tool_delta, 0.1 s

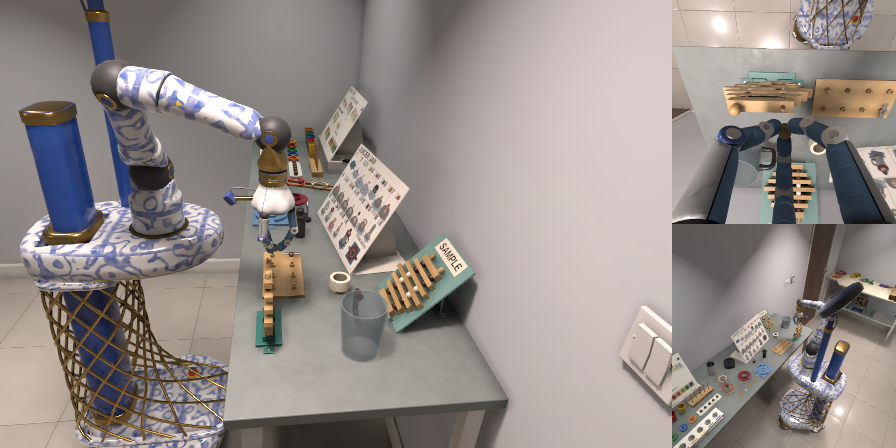R -113 491 856, 0 100 -1, 36 1 93, 10, tips 0 -12 146, 12 7 146, -12 7 146. Base. Camera 701, 2 45 89, 100 -5 0

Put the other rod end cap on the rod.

R508494500500501501490t500507496i489494494m511495495 B500500500
